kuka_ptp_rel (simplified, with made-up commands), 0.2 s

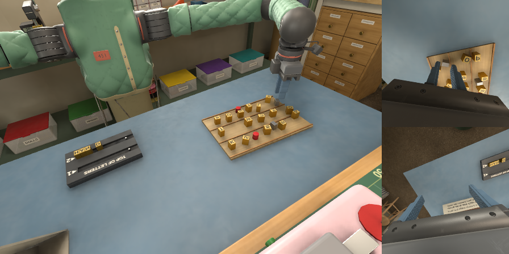R joints 113 67 -84 111 -71 112 -132, 632 -407 274, 0 0 -100, 0 100 0, 110. L joints 100 75 -92 110 95 -96 -78, 675 495 58, 0 -1 -100, 92 -40 0, 26. Torso joints 455. Camera 1119 37 442, -72 22 -66, 36 93 -8

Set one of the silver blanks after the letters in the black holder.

L: PTP_REL {A1 -0.20, A2 0.18, A3 0.04, A4 -0.24, A5 -0.05, A6 0.02, A7 -0.17}
